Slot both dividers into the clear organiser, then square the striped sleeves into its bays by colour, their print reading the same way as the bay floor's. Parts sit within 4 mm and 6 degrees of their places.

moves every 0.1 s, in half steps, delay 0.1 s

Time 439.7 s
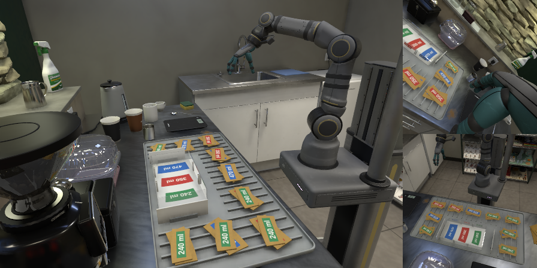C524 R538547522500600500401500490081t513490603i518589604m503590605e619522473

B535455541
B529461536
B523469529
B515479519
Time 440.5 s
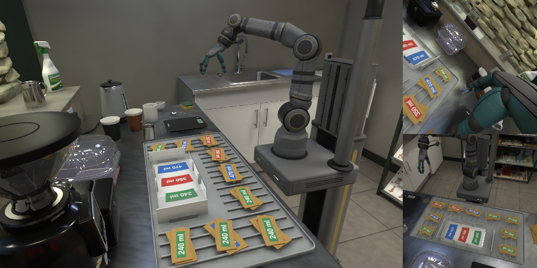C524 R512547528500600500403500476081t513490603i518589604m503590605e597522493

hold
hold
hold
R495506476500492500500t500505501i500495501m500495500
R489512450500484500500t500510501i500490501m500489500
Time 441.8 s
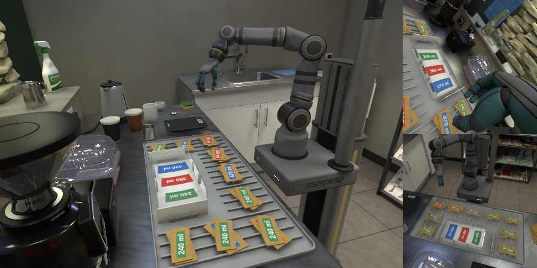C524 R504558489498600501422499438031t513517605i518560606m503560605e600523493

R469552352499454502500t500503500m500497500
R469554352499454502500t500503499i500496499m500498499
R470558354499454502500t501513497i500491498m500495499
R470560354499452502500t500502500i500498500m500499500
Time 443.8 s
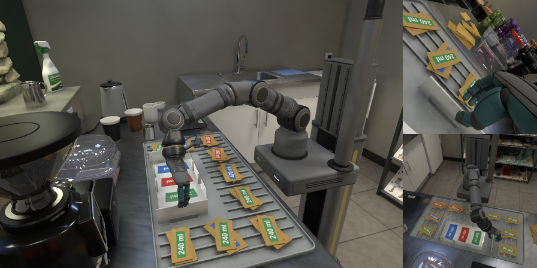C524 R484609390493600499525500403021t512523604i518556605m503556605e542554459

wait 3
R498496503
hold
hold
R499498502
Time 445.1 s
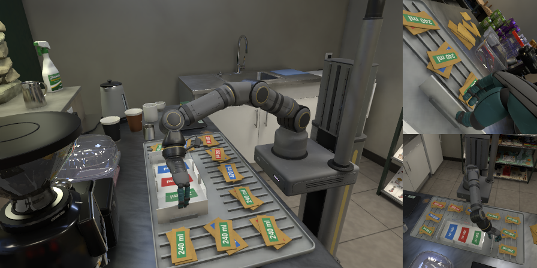C524 R484610390493600498525500403020t512523604i518555605m503555605e542554459

R502536501t500504500i500495500m500496500
R499526502t500504500i500495500m500496500
R499514502i500494500m500496500
R499508502t500504500i500494500m500496500
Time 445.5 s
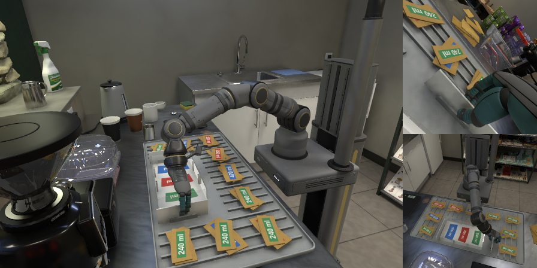C524 R484616389493600498525500403010t513528604i518549606m504551605e541555458

Rt500504500i500494499m500496500
R501502503t500504500i500496499m500496500
R501502503t500499500i500499499m500496500
Rt501505499i499496499m500499500
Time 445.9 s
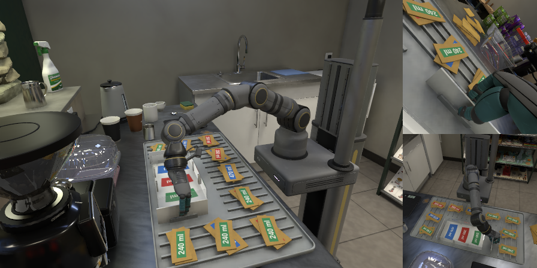C524 R484617390493600498525500403001t513531605i518544606m504546605e541555458

R499502502t502516494i499489496m500497498
Rt504527487i498483491m500494495
Rt504529485i498480489m501492495
Ri497480489m501492496
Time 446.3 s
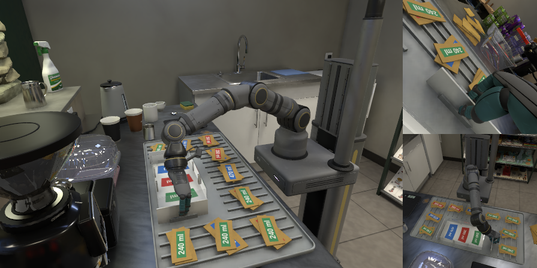C524 R484618390493600498525500403000t513533604i518543605m503544604e541555458

hold
hold
R501484503
R501464503
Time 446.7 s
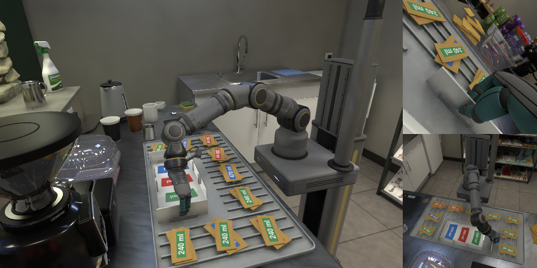C524 R484618390493600498525500403000t513534604i518543605m504544604e541555458

R500436504502500501500
R499420511508500502500
R491428545515500506500
R485450583521500507500
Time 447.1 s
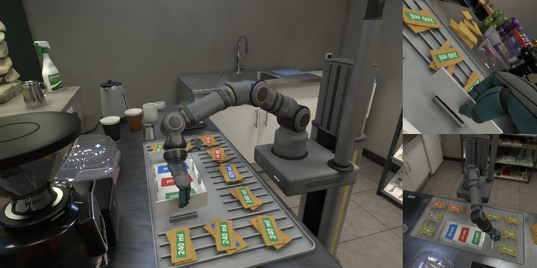C524 R484609390493600500525502403000t513534604i518543605m504544604e542553459

R480472613525502509500
R477488622525502509500
R479496614523500508500
R482500600521500507500
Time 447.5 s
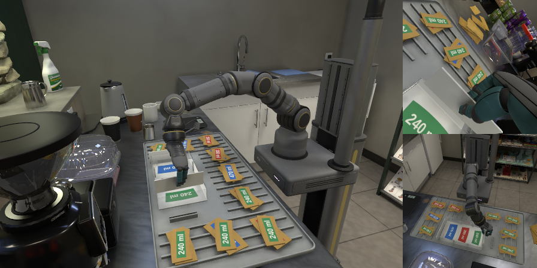C524 R481603406487598513524515404000t513534604i518543605m504544604e546546463

R485506579518500505500e512482511
R490512559513500505500
R495510534
hold
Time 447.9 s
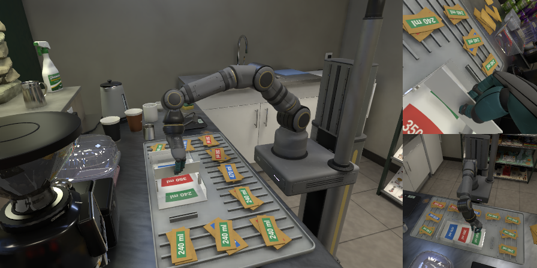C524 R479604422484596523523526406000t513534604i518543605m504544604e548542467

R499502506503500499500
hold
hold
hold
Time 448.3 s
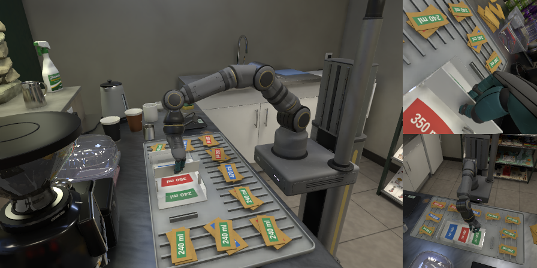C524 R478605424483595525523528407000t513534604i518543605m504544604e548542467

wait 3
R500500500
hold
hold
R499502502498504503500
R498504503498508503500
R498506503500508504500
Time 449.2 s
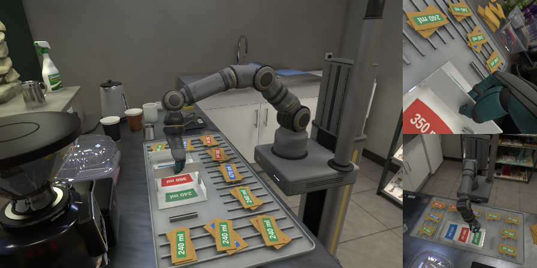C524 R478605423483595525523528407000t513534604i518543605m504544604e548541467

R498506503
R503506502499502502500
R505504503
R505506503500500496500
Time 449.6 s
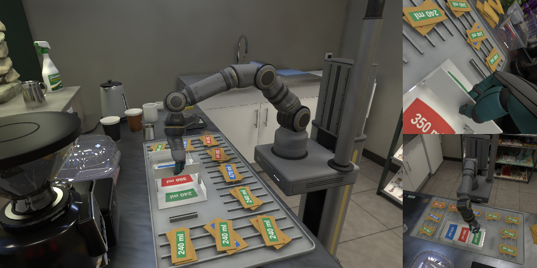C524 R478606424482595525519529406000t513534604i518543605m504544604e549540467

R501508503502500492500
R497508498
R496506495
R499502493
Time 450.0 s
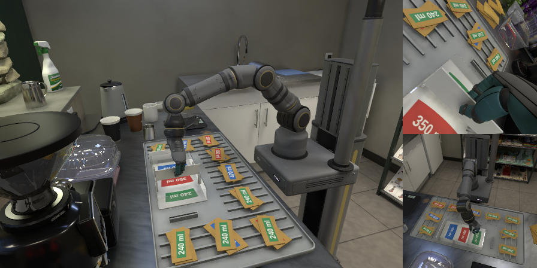C524 R478608424485595526520528406000t512534604i518542605m504544605e548542467

R501502494
R501500494498500499500
R499500497494500499500
R499498502486500497500
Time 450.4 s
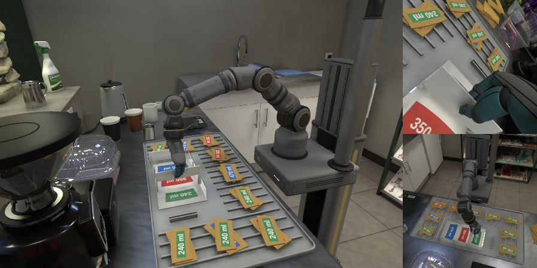C524 R479608423486595526520528406000t512534604i518543605m504544605e547542466

R498498508478500494500
R497500514470500492500
R494500519466500490500
R494502522466500490500
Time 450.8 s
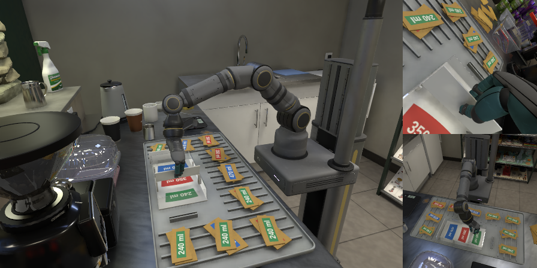C524 R478608423488598515520518404000t512534604i518543605m504544605e547542469

R494504519468500491500t505526486i497479489m500491495
R496506516476500493500
R496508511482500495500
R498506508490500497500
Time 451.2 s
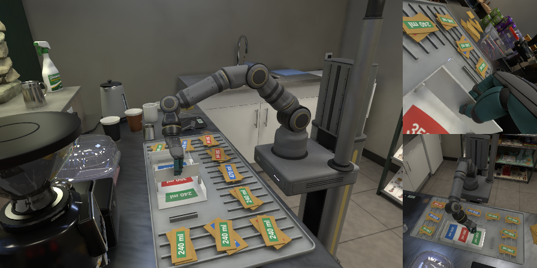C524 R478609425493600497521499402000t513534604i518543606m505544605e544542475

hold
hold
hold
R499510502
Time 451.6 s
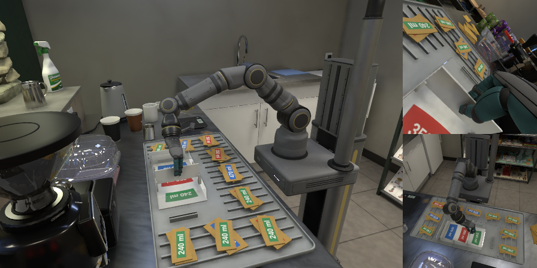C524 R478609426494600493521494402000t513534604i518543606m505544605e543542476

R499522502
R501532503
R501532503
R501524498
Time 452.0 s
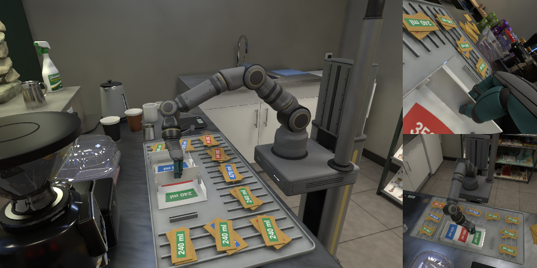C524 R478612426494600493521494402000t513534604i518543606m505544605e543543476

R501514494
R502506488
R506502481
R508500474
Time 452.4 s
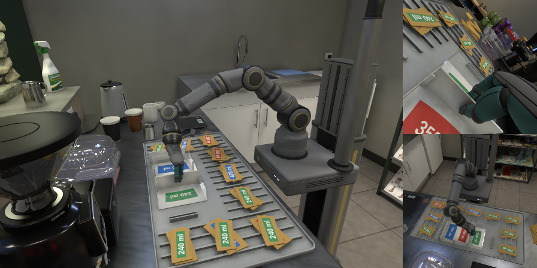C524 R478616425494600493520494402000t513533604i518542605m505544604e542544476

R508498474
R506498478
R504498484
R503502490
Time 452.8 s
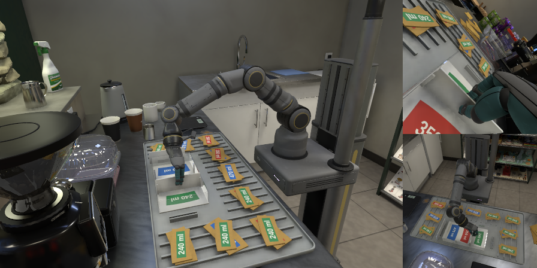C524 R479616421494600493521494402000t513533604i518542605m505544604e542544475

R502504497
R501506498
Rt504521490i498485492m499494496
Rt501508498i499495498m500498499
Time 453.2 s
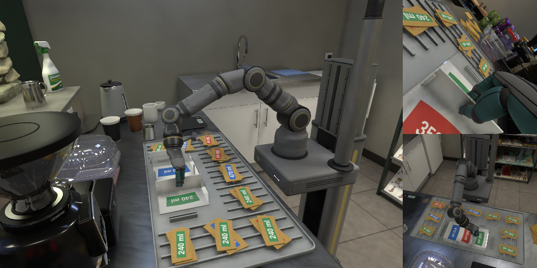C524 R479616420494600493521494402000t513533604i518542605m505543604e542544474

Rt500499500i500501500m500501500
R500498500i501502500m501502500
Rt500499499i501502500m501502500
Rt501499499i500503500m501503500
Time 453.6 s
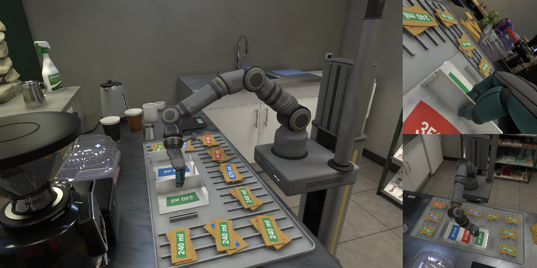C524 R479617420494600493521494402001t512530604i518543605m505544604e542544474

Rt501496500i500507500m500506501
Rt500495500i500508500m499506501
hold
Rt500499500i499504500
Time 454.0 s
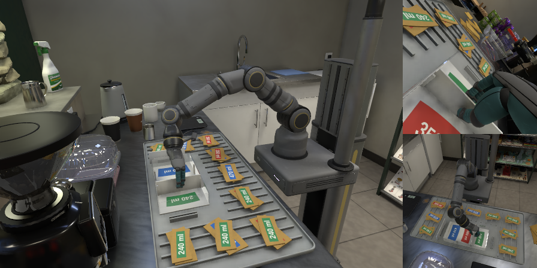C524 R479617420494600493521494402010t513527604i518549605m505550605e542544474

Rm499501500
R499488502t500498500i500504500m499505500
R499472502
R497452510i500503500
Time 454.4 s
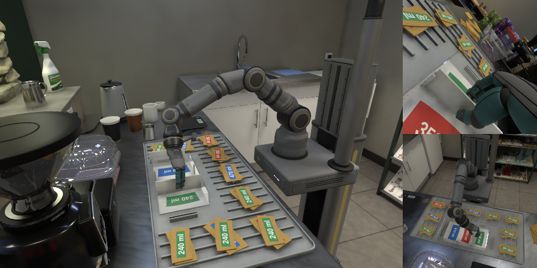C524 R479616420494600493521494402016t513525604i518553605m504553605e542544474

R493438524m500501500
R483442555502498501500
R473460593503496502500
R463482624504496500500
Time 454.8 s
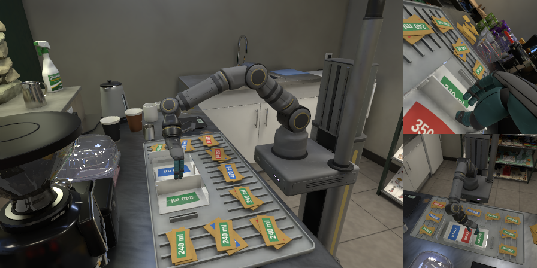C524 R478607424494600493521494402021t513523604i518556605m503556605e544542476

R458494639504496500500e481514538
R458500644504496500500
R459498642504496500500
R461500634
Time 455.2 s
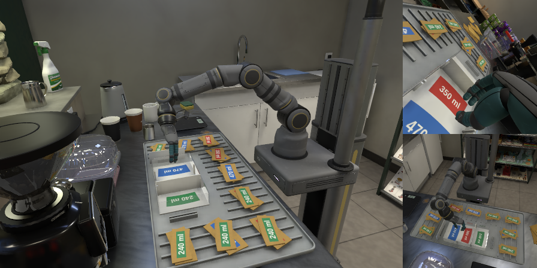C524 R471605446493600495523497403021t513523604i518556605m503556605e541543482

R465502618504498500500
R471508596
R479516571503498502500
R485518547502498501500
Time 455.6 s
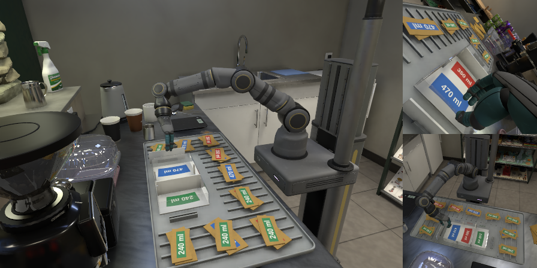C524 R465605467493600497525499403021t513523604i518556605m503556605e536549490

hold
hold
hold
R500500500
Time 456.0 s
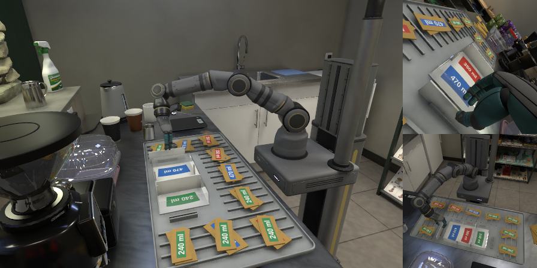C524 R463608473493600498526500403021t513523604i518556605m503556605e534552492

hold
R500502500
R497512501
R495526502501500498500t500502500i500498500m500497500
R495538502t500504500i500496500m500495500
R497544501i500496500m500495500
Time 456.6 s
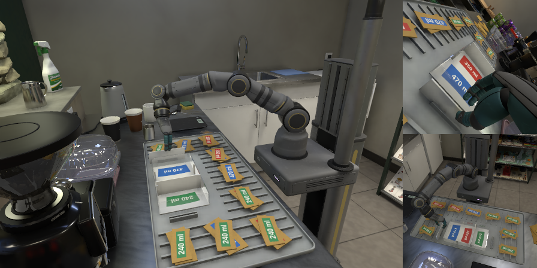C524 R463610473493600498525500403020t513523604i518556605m504556605e534553492

R500536500t500503500i500496500m500495500
R500526500t500503500i500496500m500495500
R500514500i500496500m500495500
R499508502t500503500i500495500m500495500
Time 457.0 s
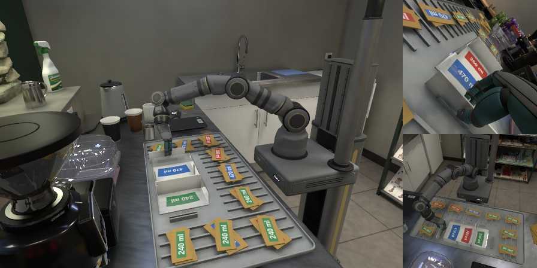C524 R463616473494600498526500403010t513527604i518551605m504549605e533555492

Rt500503500i500495500m500495500
R500502500t500503501i500495500m500495500
R500502500t500503501i500495500
R500502500t500505499i500497499m500498499
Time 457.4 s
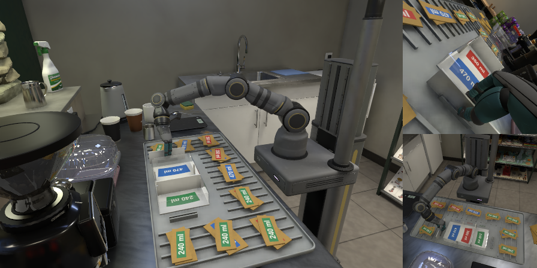C524 R463617473494600498525500403002t513530604i518545605m503544606e532556492

Rt502516493i499490495m500495497
Rt503526486i499485491m501491494
Rt504528485i499483491m501490494
Ri499482491m501489494
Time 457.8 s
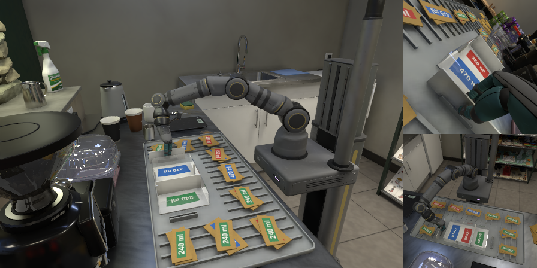C524 R463618473494600498526500403000t513532604i517543605m504543605e532556492

Rt503527486
hold
R499490502
R499474502
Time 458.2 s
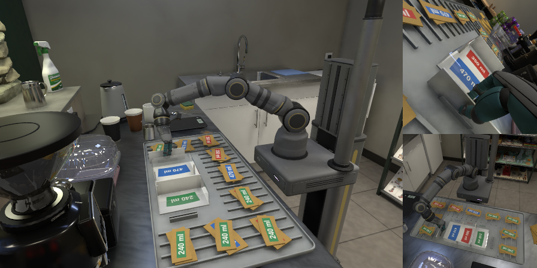C524 R463618473494600498526500403000t513533604i517542605m501542605e532556492

R500452500502500501500
R502430497505500503500
R510426474511500504500
R523438435518500508500
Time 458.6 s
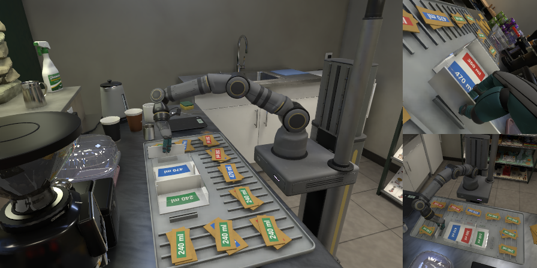C524 R463611473493600499526501403000t513533604i517542605m501542605e533554492

R535462398523500508500
R543480379525500509500
R542492381525500509500e548458431
R538498393522500510500
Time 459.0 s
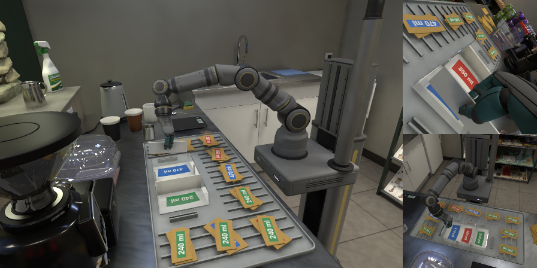C524 R467603459488599511525514404000t513533604i517542605m501541605e540544483

R531502412518500508500
R524508433513500505500
R517508454510500503500
hold
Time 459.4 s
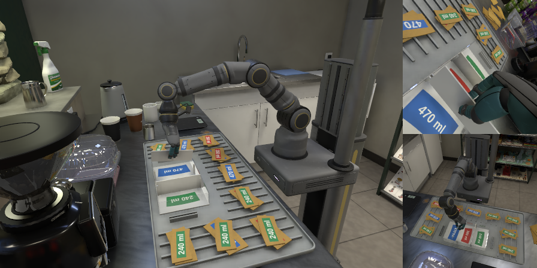C524 R473603443484596523524526407000t513533604i517542605m502541605e546540474

R503502490502500501500
hold
R499500502
hold
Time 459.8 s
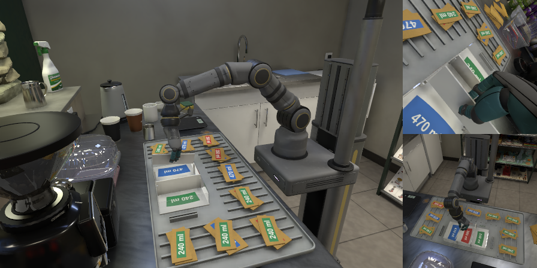C524 R474604440483595525524529407000t513533604i517542605m502541605e547540473

Rt502528485
hold
R502500501502494497500
R502498501503486490500
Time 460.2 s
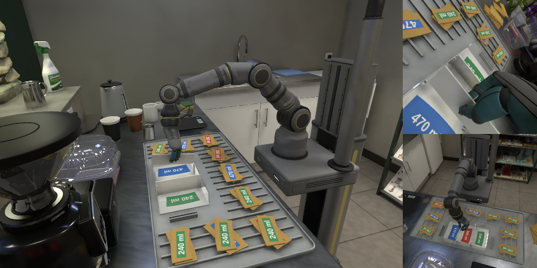C524 R474604440483595525524529407000t513533604i517542605m502541605e547540473

R502498501504482489500
hold
R499500502502494497500
hold
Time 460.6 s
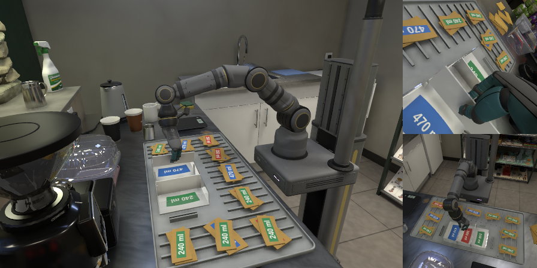C524 R474604440486596526533529410000t513533604i517542605m502541605e544543472

hold
hold
R500502500
R500508500498500499500
R500510500
